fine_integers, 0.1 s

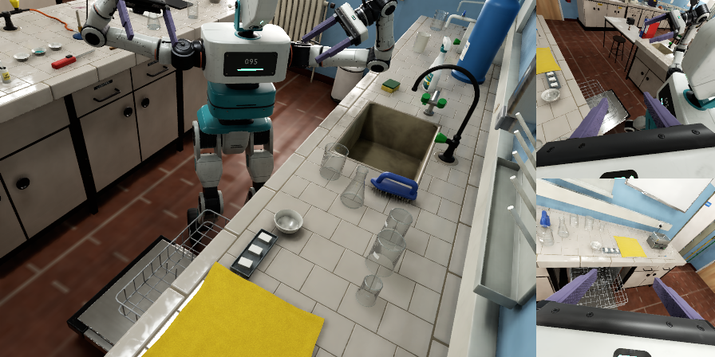R 297 -350 1310, 84 16 -52, 34 -90 27, 128. L 353 143 1305, -1 -82 -57, -90 -24 36, 81. Camera 1470 -378 1766, -71 28 -64, 27 96 12
29660,-34956,131029,26002,6734,14974,12800,35300,14266,130494,18968,-12078,6123,8092

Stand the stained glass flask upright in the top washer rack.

29648,-34918,131079,26000,6738,14973,12800,39159,15694,127585,20593,-11150,6190,7020
